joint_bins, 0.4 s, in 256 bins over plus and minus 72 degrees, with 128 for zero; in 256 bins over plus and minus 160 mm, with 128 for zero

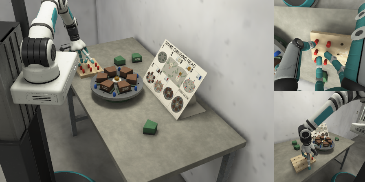R joints -93 67 68 -14 56 34, 82 615 89, 22 -16 -96, 38 92 -7, 33, tips 0 -29 147, 113 -37 129, 13 18 147, -14 18 147, -113 -37 129. Torso joints 822. Base. Camera 489 -1056 1082, -3 81 -58, 100 4 2

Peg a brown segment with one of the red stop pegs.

126 139 113 127 134 126 43 128 130 128 128 128 128 129 128 128 129 128 128 128 128 128 128 128 128 128
